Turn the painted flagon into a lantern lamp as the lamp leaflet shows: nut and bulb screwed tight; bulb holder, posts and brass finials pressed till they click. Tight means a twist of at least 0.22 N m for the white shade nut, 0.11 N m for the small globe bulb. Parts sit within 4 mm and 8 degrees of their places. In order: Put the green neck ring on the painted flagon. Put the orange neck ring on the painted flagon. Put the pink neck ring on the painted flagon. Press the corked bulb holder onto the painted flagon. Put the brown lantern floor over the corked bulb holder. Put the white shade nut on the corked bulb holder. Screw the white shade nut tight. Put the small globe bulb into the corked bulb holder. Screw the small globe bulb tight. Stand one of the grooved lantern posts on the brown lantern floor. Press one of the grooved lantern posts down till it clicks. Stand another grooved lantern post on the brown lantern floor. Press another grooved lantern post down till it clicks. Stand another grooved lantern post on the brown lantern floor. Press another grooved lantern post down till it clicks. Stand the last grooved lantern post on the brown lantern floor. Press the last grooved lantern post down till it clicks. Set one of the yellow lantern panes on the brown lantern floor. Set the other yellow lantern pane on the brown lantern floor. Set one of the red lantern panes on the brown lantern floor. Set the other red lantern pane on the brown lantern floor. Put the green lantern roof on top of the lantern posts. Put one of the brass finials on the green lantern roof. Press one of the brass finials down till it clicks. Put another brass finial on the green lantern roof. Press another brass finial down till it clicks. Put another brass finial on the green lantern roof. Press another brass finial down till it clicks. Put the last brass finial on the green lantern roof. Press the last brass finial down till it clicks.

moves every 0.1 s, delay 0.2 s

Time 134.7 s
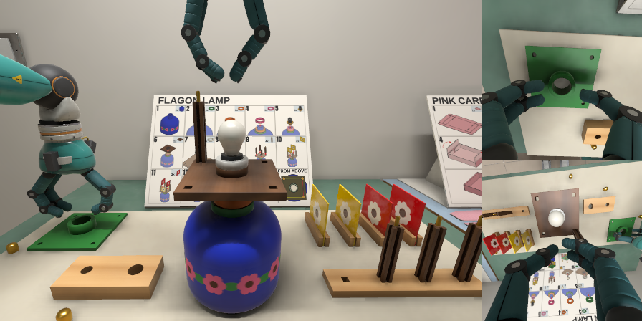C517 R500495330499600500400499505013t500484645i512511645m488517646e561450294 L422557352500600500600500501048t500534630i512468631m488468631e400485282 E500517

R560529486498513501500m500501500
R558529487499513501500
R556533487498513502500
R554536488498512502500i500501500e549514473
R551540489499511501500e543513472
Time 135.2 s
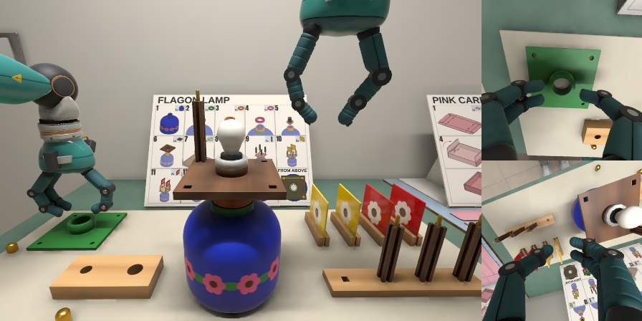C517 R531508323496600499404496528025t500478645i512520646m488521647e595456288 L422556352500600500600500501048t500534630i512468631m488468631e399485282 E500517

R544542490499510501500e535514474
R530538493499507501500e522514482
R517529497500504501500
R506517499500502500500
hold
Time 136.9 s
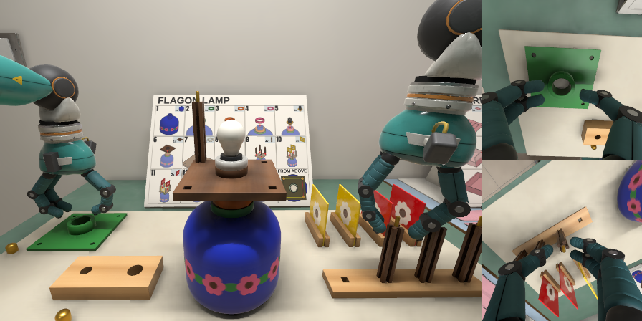C517 R554543318492600500411493544026t500478645i512521646m488521647e617472274 L422557352500600500600500501048t500534630i512468631m488468631e400485282 E500517

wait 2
R500501499t500504500i500496500m500495500
hold
R500501500t500504500m500495500
Rt500504500i500496500m500495500
Rt500504500i500496500m500495500
Rt500504500i500496500m500495500
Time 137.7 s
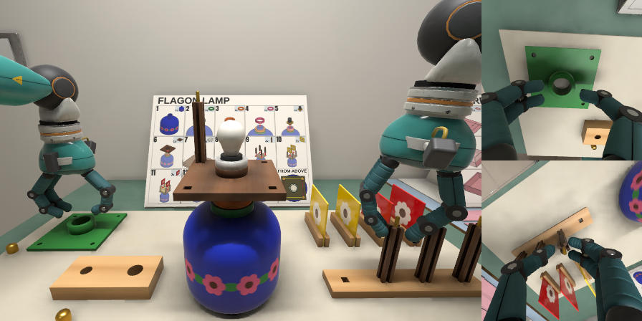C517 R554544318492600500411493544018t500482645i512518646m488517647e617472274 L422557352500600500600500501048t500534630i512468631m488468631e400485282 E500517

Rt500504500i500496500m500495500
Rt500504501i500496501m500495500
Rt500504500i500496500m500495500
Rt500499500i500501500m500494500
Rt500503499i500497499m500498499
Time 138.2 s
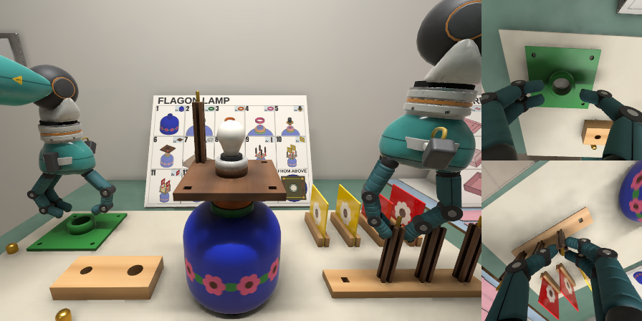C517 R554544318492600500411493544008t500487646i512513647m488510647e617472274 L422557352500600500600500501048t500534630i512468631m488468631e400485282 E500517

Rt500508497i500493498m500496498
Rt500512495i500490496m500494496
Rt500512495i500489496
R500499500i500488496m500495498
R500491499t500508496i500488495m500498499
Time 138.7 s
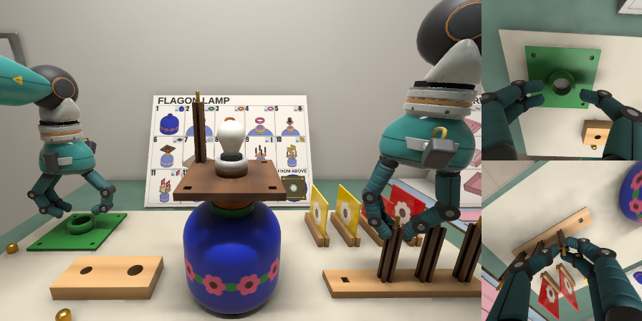C517 R554544318492600500411493544002t500490645i512513647m488504645e617472274 L422557352500600500600500501048t500534630i512468631m488468631e400485282 E500517

R498481500t500507497i500489496m500499500
R490469504
R480459508500499500500e486482512
R470454512e478480518
R463454514499498500500t500506498e470481522
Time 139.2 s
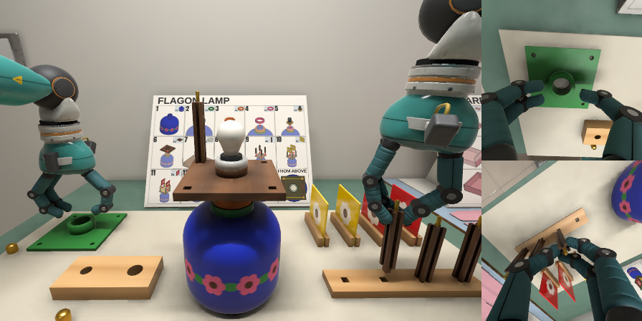C517 R552536319492600500411493544000t500491645i512514647m488501644e616469274 L422557352500600500600500501048t500534630i512468631m488468631e400485282 E500517

R459456515m500501500
R456456517500498500500
R454459518
R454463518500498500500
R458473516
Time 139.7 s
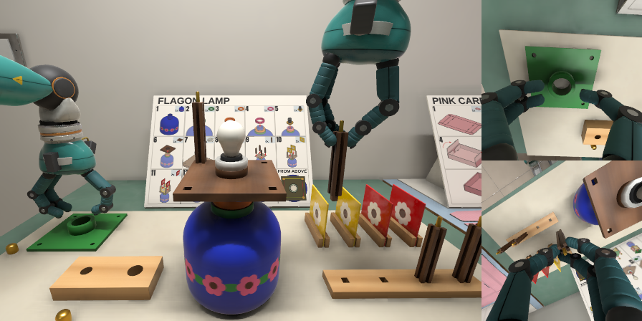C517 R532512326492600499409493542000t500490645i512513647m488502644e599459286 L422557352500600500600500501048t500534630i512468631m488468631e400485282 E500517

R465483513501499500500
R478495508
R489504504
R497505502
hold
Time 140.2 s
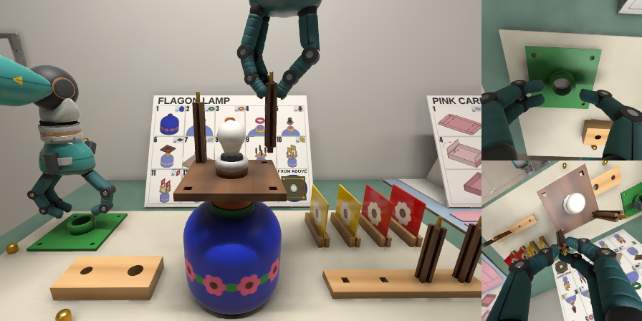C517 R512499334493600499408494539001t500490645i512513647m488502644e578454293 L422557352500600500600500501048t500534630i512468631m488468631e400485282 E500517

hold
hold
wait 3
R499503500
R499506500
R499509500e501501500
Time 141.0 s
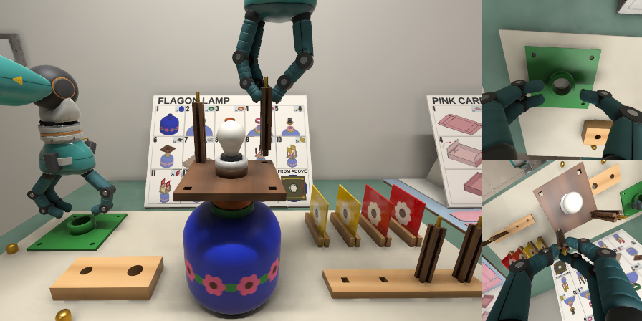C517 R512500334492600499408493540001t500490645i512513647m488502644e577454293 L422557352500600500600500501048t500534630i512468631m488468631e400485282 E500517

R500509500
R500507500
R501505500
R501503500
hold
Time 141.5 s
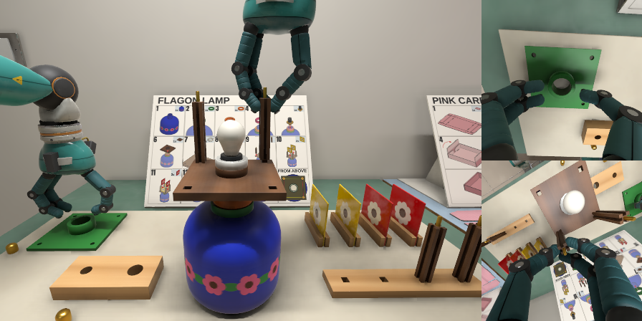C517 R511504334492600499408493539001t500490645i512513647m488502644e577455293 L422557352500600500600500501048t500534630i512468631m488468631e400485282 E500517

hold
R500500500t500505498i500491497
R500499500t500502499i500497499
Rt500499500i500501500m500501500
R500499500t500498500i500502500m500503500
R500496500t500497500i500503500m500504500
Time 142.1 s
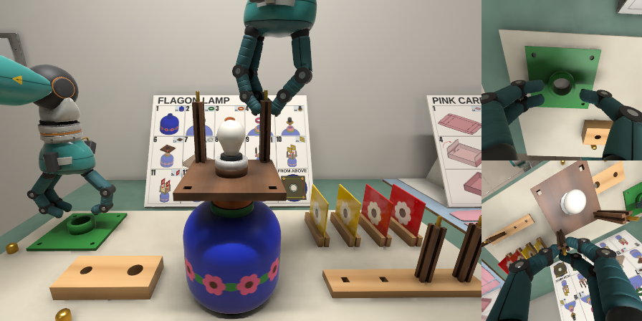C517 R511505334492600499408493540001t500490645i512514647m488502644e577456293 L422557352500600500600500501048t500534630i512468631m488468631e400485282 E500517

R500492500500498500500t500496500i500504500m500505501
R500489499500492499500t500495500i500504500m500509502
R500488498501484497500i500500499m500509502
R500492498501476495500i500498499m500508502
R500496497501473495500m500505501
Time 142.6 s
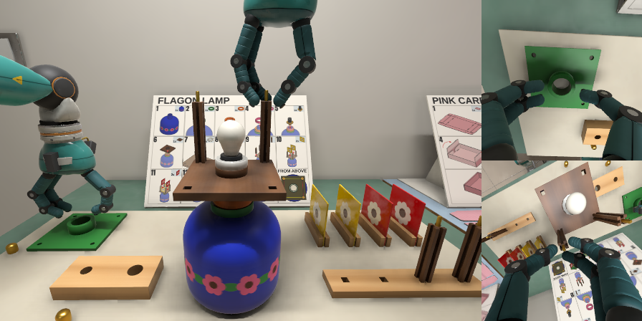C517 R512501334493600499405494532012t500484646i512519648m488509645e577454293 L422557352500600500600500501048t500534630i512468631m488468631e400485282 E500517

R500499498501481497500
hold
hold
Rm500501500
Rt500504500i500495500m500496500
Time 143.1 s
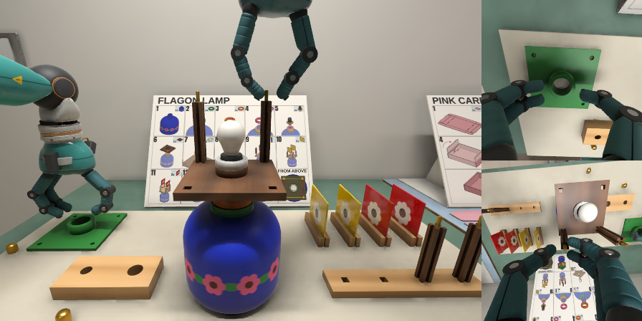C517 R512499333499600499400499501016t500483646i512517647m488515646e574453294 L422557352500600500600500501048t500534630i512468631m488468631e400485282 E500517

R500501500500500499500t500505500
R500501500500499499500t500505500i500495500
R500501500501499499500t500505500i500494500m500495500
Rt500505500i500495500m500496500
R501502500500500500500t500505500i500495500m500495500
Rt500505500i500495500m500498500
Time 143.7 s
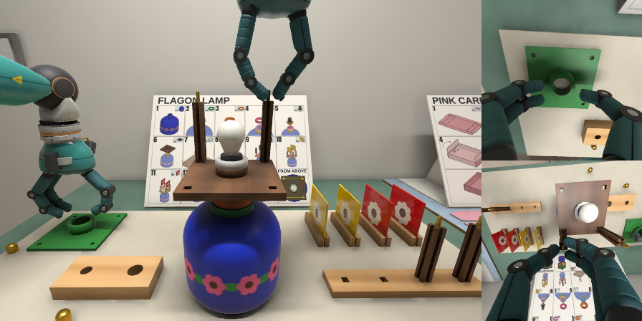C517 R512500333500600500400500500004t500489646i512510647m488511646e574453294 L422557352500600500600500501048t500534630i512468631m488468631e400485282 E500517

R500504500t500506497i500495498m500495498
R500507500t500512493i500491495m500489495
R500510500t500517489i500488493m500484492
R501512500t500516491
R502512500t500516491
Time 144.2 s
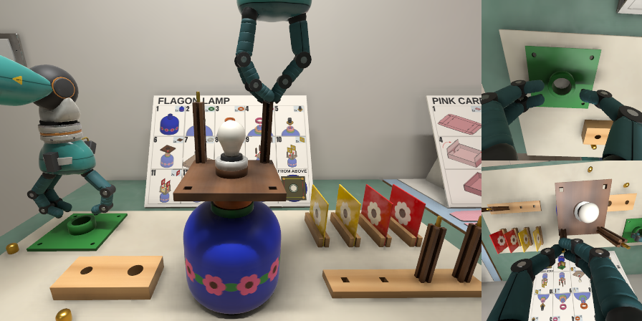C517 R512501333500600501400500500000t500493645i512503645m488510647e574454294 L422557352500600500600500501048t500534630i512468631m488468631e400485282 E500517

hold
Rm500484494
hold
R502508500t500516492
R502495500t500509495i500498498m500490496e498493499
R503481500t500495499i500509501m500502499e497486498
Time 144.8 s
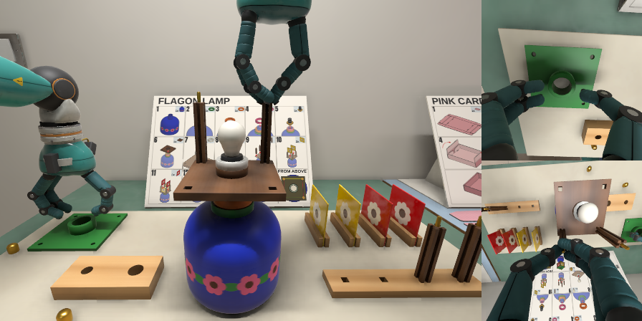C517 R511501333499600501400499500000t500494644i512502644m488510646e575454294 L422557352500600500600500501048t500534630i512468631m488468631e400485283 E500517

R508476498500501499500t500485501i500517502m500509499e502486497
R514483494500502500500t500482503i500517503m500514502e512490495
R529498492499505500500m500511502
R543509490499508501500
R551519487499510502500t500498500
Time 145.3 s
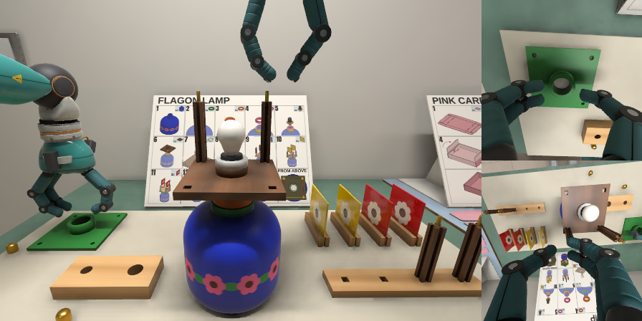C517 R516494332500600500400500502019t500481645i512517646m488518646e577449293 L422556352500600500600500501048t500534630i512468631m488468631e400485283 E500517

R554524485499511502500i500501500
R553528485498512501500
R551531487498513502500e546511473
R549535488498513502500
R547538488499513502500
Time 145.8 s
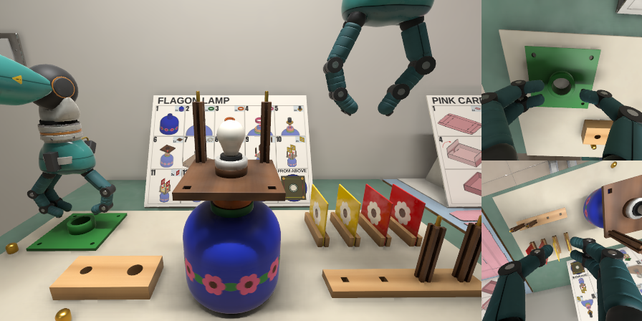C517 R544505325497600499403497523026t500478645i512521647m488521647e603455283 L422556352500600500600500501048t500534630i512468631m488468631e400485282 E500517

R543540488499511501500
R537542490499510501500
R524536494499507501500
R512528497500504501500
R504515499
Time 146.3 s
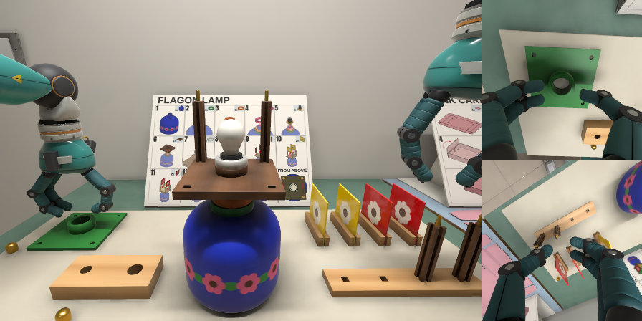C517 R566526318494600498410495543026t500478645i512521647m488521647e622462268 L422556352500600500600500501048t500534630i512468631m488468631e399485282 E500517

R501505500
R500500500
hold
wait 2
R498514501501500500500
R497528501e498509503
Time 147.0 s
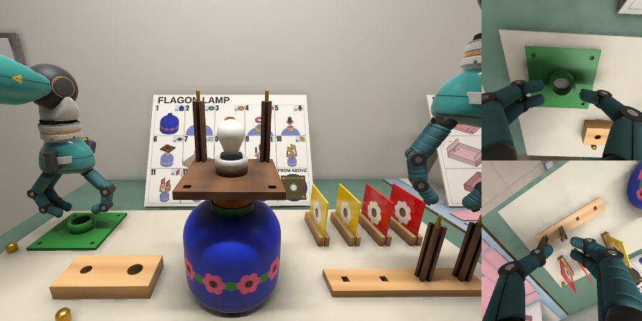C517 R568532318493600498411494545026t500478645i512521647m488521647e624465266 L422556352500600500600500501048t500534630i512468631m488468631e399485282 E500517

R498529500501500500500
R499520500
R500511500
R500503500
hold
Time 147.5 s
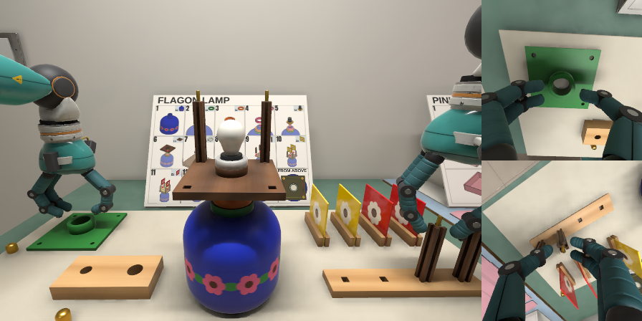C517 R567543318493600499411494545026t500478645i512521647m488521647e623469267 L422557352500600500600500501048t500534630i512468631m488468631e400485282 E500517

hold
R500501500t500504500i500495500m500495500
R500502500
Rt500504500i500495500m500494500
Rt500504500i500494500m500494500
Rt500504500i500494500m500494500
Rt500504500i500494500m500494500
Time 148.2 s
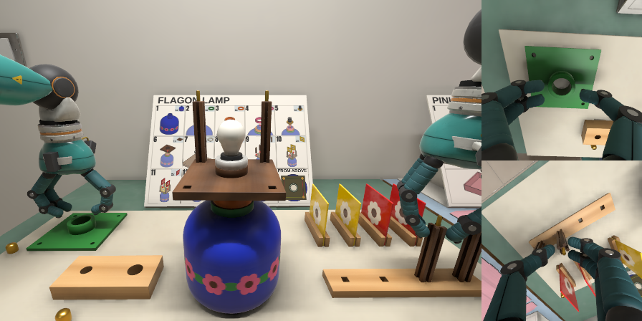C517 R567543318493600500411494545018t500481645i512517647m488516647e623470267 L422557352500600500600500501048t500534630i512468631m488468631e400485282 E500517

Rt500504501i500494500m500494500
Rt500504501i500497500m500494500
Rt500499500i500499500m500494500
Rt500504498i500495498m500497499
Rt500509496i500491496m500496497
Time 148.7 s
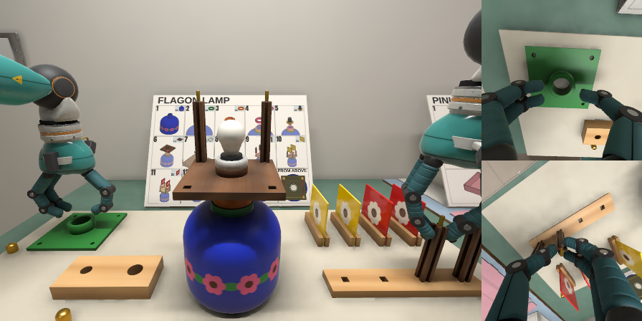C517 R567543318493600500411494545007t500486646i512511648m488508647e623470267 L422557352500600500600500501048t500534630i512468631m488468631e400485282 E500517

Rt500513494i500489495m500494496
Ri500489495
Ri500487495m500496498
R500498500t500509496i500488495
R500491500t500508497i500488496m500499500
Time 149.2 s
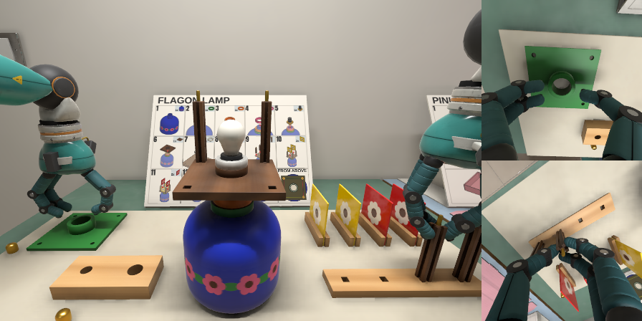C517 R567543318493600500411494545001t500488645i512512647m488501644e623470267 L422557352500600500600500501048t500534630i512468631m488468631e400485282 E500517

R500482500i500489496
R496469499m500500501
R490458499t500507497i500487495
R479452499500499501500
R470451497i500488495m500500499
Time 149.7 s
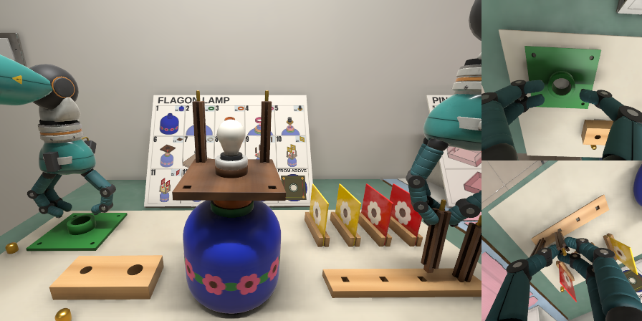C517 R567536318493600500411494545000t500489645i512512648m488500644e623466266 L422557352500600500600500501048t500534630i512468631m488468631e400485282 E500517

R461454496499499500500t500506498e480481519
R456458496
R452462496500499500500
R450466496500499500500
R448470495500498500500
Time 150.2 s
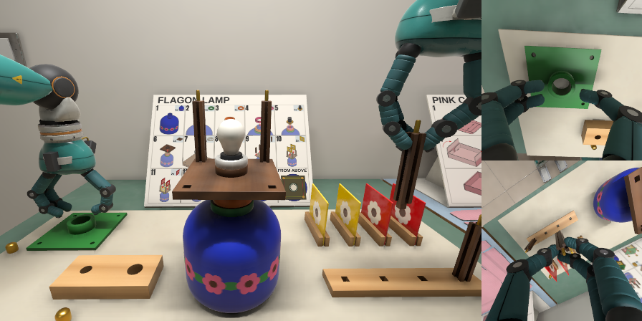C517 R550510317492600499410493544001t500488645i512511647m488500643e615457274 L422556352500600500600500501048t500534630i512468631m488468631e399485282 E500517

R446473495e458485523
R444477495e455485520
R443482495500499500500e452487518
R441487495e449490516
R442494495e449494513
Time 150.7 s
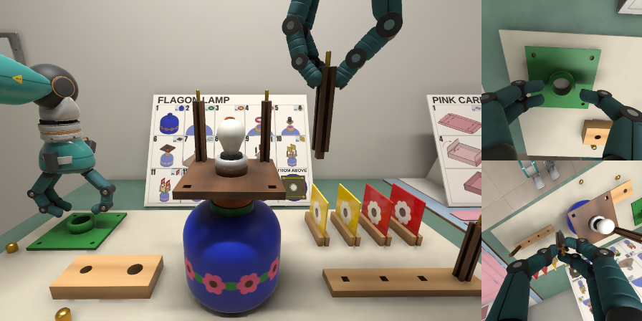C517 R521495314493600500409494542001t500488645i512511647m488500643e594450287 L422557352500600500600500501048t500534630i512468631m488468631e400485282 E500517

R446503495500499501500e453499510
R455514495e461505507
R471522497e476510505
R486521499
R496515500
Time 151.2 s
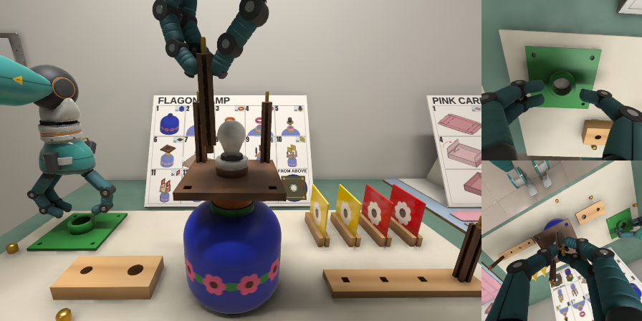C517 R492494311493600499409494540001t500488645i512511647m488500643e567448293 L422557352500600500600500501048t500534630i512468631m488468631e400485282 E500517

hold
hold
hold
hold
hold
hold
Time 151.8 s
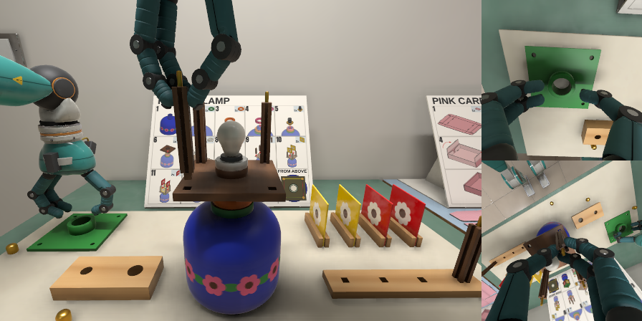C517 R488500311492600499409493540001t500488645i512511647m488500643e565451294 L422557352500600500600500501048t500534630i512468631m488468631e400485282 E500517

R500501500500502500500
R499502499500504500500
R499504499500503500500
R499505500500502500500
R499507500
R500508500
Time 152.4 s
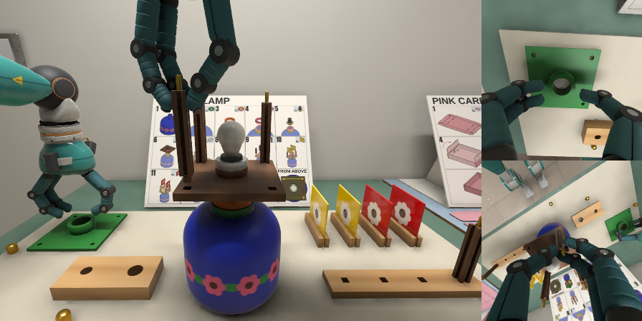C517 R488502311492600499410493544001t500488645i512511647m488500643e565451294 L422557352500600500600500501048t500534630i512468631m488468631e400485282 E500517

R500506500
R500504500
R500503500
R501502501
hold
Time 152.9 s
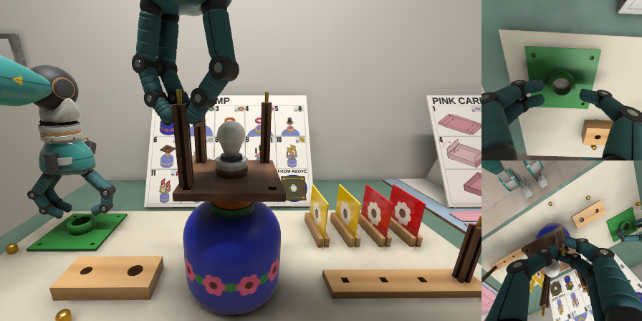C517 R488505311492600500411493544001t500488645i512511647m488500643e565453295 L422557352500600500600500501048t500534630i512468631m488468631e400485282 E500517

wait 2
Rt500503499i500494498
R500499500t500501500i500499500
Rt500498500i500502500m500502500
R500499500t500497500i500503500m500503500
R500496500t500496499i500504499m500505500
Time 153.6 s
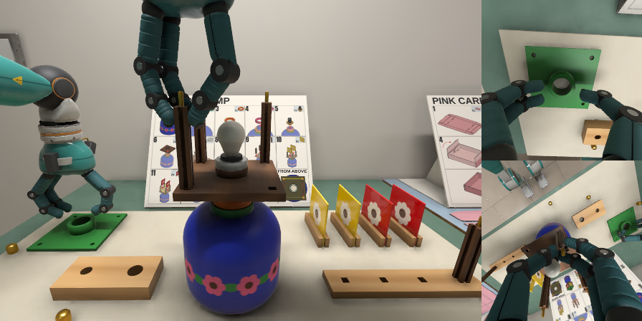C517 R488505311492600499411493544002t500487645i512512648m488500643e565453295 L422557352500600500600500501048t500534630i512468631m488468631e400485282 E500517

R500491499500498500500t500496500
R500488499501491498500t500498500m500509502
R500489498501483497500m500509503
R501493497501474495500m500509503
R501497497501469495500m500506502
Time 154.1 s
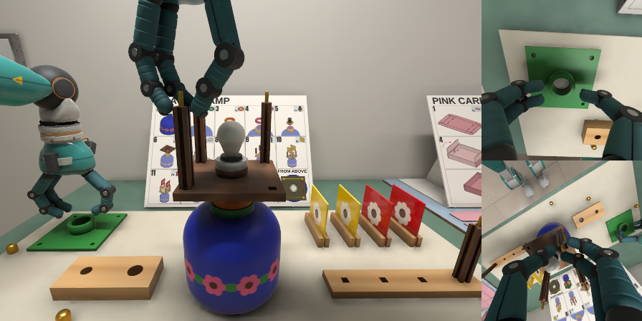C517 R488502311493600500408494539011t500483645i512516647m488506643e564451294 L422557352500600500600500501048t500534630i512468631m488468631e400485282 E500517

R500499498501479496500
hold
R500500500i500499500m500501500
Rm500501500
Rt500504500i500495500m500496500
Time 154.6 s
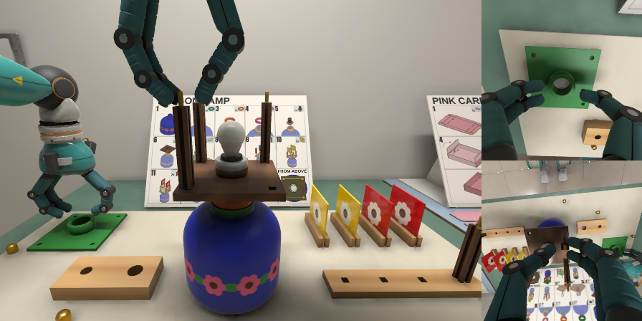C517 R488500310500600500400500503016t500483645i512517647m488515646e561451294 L422557352500600500600500501048t500534630i512468631m488468631e400485282 E500517

R501500500500499501500t500505500i500494500
R501501501500498501500i500494500m500495500
R501501501500498500500t500505500i500494499m500495500
R500501500t500505500i500494499m500495500
Rt500505500i500494500m500495500
R500501500t500505500m500495500
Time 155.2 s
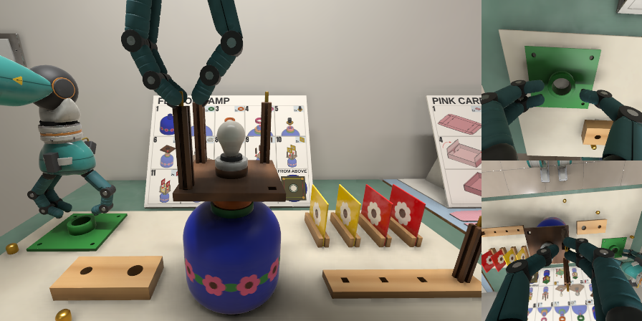C517 R489500310499600500400499501005t500488645i512510647m488511647e561451294 L422557352500600500600500501048t500534630i512468631m488468631e400485282 E500517

R500504500t500502499i500499499m500498499e501498500
R500507500t500508496i500494497m500494497
R500509500t500514493i500490495m500489495
R501510500t500518490i500487494m500486493
R502510501t500517491
